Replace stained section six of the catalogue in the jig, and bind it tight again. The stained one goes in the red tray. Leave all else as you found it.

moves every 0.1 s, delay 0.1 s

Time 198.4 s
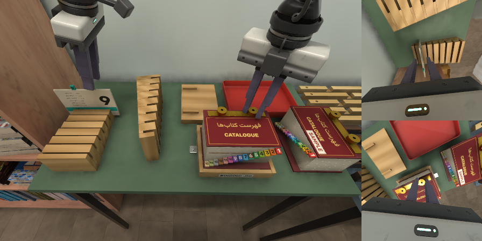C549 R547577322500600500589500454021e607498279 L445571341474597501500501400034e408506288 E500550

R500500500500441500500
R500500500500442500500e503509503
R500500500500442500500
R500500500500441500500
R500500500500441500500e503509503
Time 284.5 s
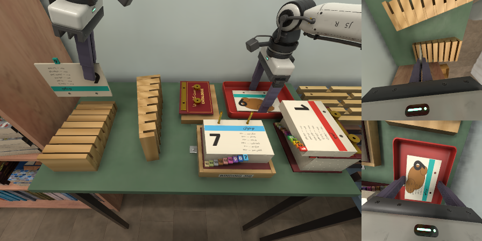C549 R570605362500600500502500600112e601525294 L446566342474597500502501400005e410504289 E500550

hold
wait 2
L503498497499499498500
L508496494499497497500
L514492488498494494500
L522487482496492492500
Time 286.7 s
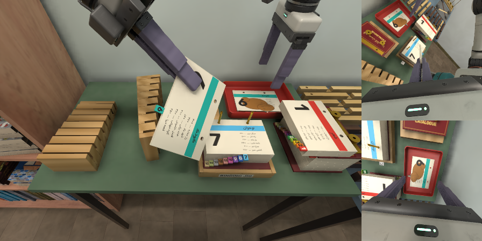C549 R570572361500600501502499600110e598511292 L513548310572568488552436444005e398510284 E500550

R499450499499500500504 L527505506494484483500
R493455494 L524507508493484484500
R486464486500501500500 L521508510493484484500
R477479475500506500500 L518510511494484484500
R469493466500512499500 L514512513494484484500
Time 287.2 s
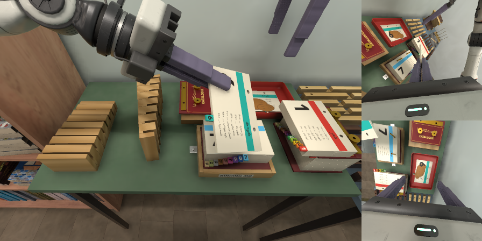C549 R565551357500600500504500600113e594503291 L525551314589545504544417466005e395517284 E500550

R464499463500518500500e510487487 L509511515494484484500
R464501463500522501500e506486488 L505510515494484483500
R464502462499524501500 L501508516493484484500
R465503463499525500500 L498506518493484484500e506507506
R468502467499524500500 L496504518494484484500e504516507
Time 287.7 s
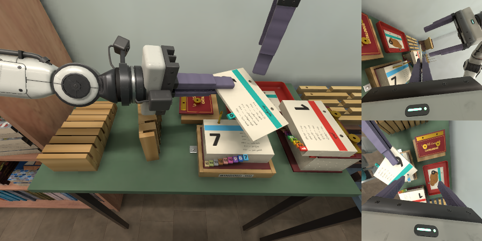C549 R546550336500600501541499591114e598496284 L528556322594518529522403488005e396520285 E500550

R472502472499523501500 L493504517494484485500
R481501480499520501500 L493503515495487488500
R489501488500516501500 L495502511496491491500
R495501495500509501500 L498501506498495495500
R499500499
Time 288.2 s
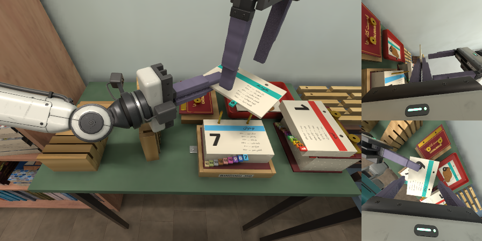C549 R535551325500600501571499571114e596491281 L525558330587500549500400500005e397529288 E500550

hold
hold
R501501500500499500495
R502503501
R502506501
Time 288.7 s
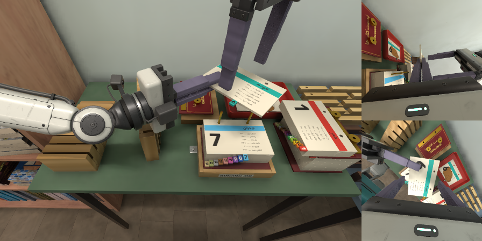C549 R535552325500600500571500570114e596491281 L525558330587500550500400500005e398530288 E500550

R501509500
R500513500
R500515500
R500513500
R500508500
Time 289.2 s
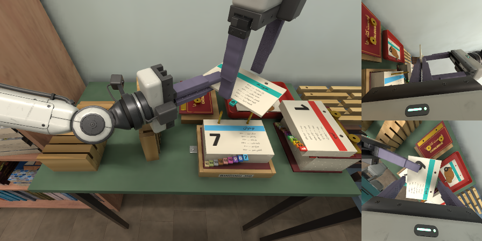C549 R535558325500600500571500571109e597493282 L525558330587500550500400500005e398530288 E500550

R500504500
hold
hold
R500500500500500500493
hold
hold
